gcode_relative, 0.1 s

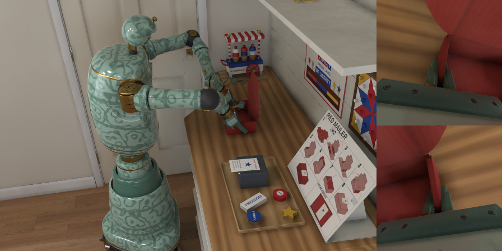R 574 -85 21, 62 0 -79, -3 -100 -1, 9. L 583 124 30, 64 -1 -77, -1 -100 0, 9. Base. Camera 266 -1676 1072, 2 85 -53, 99 -7 -8

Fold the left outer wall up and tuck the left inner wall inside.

T1 G91 G1 X0.0 Y0.0 Z0.0 A0.0 B0.0 C0.0 S0.0
T2 G91 G1 X-0.9 Y0.1 Z-4.1 A0.0 B0.0 C0.0 S6.8
